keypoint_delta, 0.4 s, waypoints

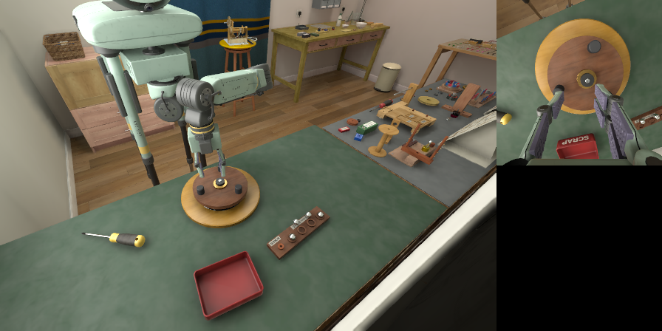R -105 480 511, 7 100 -2, 98 -7 20, 52. Base. Camera 619, 1 67 74, 100 -2 0

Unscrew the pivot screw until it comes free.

R528511515483496525486505483 B500500500
